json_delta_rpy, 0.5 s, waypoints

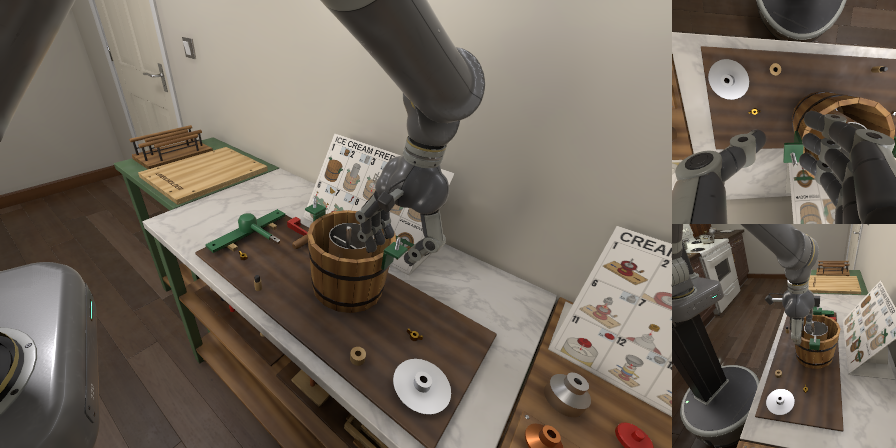R 635 27 258, -3 9 -100, -29 95 9, 46, tips 0 -35 176, 30 33 178, 0 34 178, -30 33 178. Base. Camera 274 -313 627, 46 69 -56, 85 -53 4

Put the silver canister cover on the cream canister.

{"arm": {"position": {"x": -12.7, "y": -132.0, "z": -140.2}, "rotation": {"roll": -4.5, "pitch": -1.4, "yaw": 0.2}, "index": {"index_x": 0.0, "index_y": 0.5, "index_z": 0.0}, "middle": {"middle_x": 0.0, "middle_y": -0.5, "middle_z": 0.2}, "ring": {"ring_x": 0.0, "ring_y": 0.3, "ring_z": -0.1}}}
